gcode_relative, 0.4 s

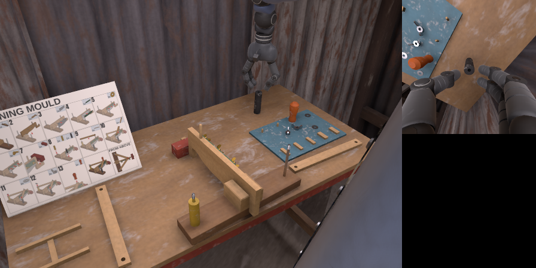R 918 -622 952, 0 0 -100, 91 42 0, 37, tips 0 -30 177, 15 30 178, -15 30 178. Base. Camera 58 247 1593, 67 -45 -59, -58 -82 -3

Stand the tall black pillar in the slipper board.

G91 G1 X-2.3 Y0.0 Z-10.8 A0.0 B0.0 C0.0 S37.9
